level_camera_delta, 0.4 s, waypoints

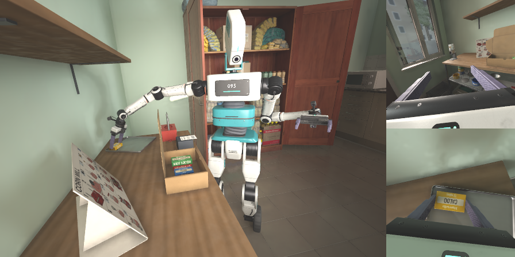R -628 482 1237, -40 91 8, 20 0 98, 93. L 604 304 862, -59 7 -81, -81 3 59, 128. Base. Camera 1296, -2 30 95, 100 6 0

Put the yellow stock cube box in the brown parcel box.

R521439493500499499498 L500500500 B500500500
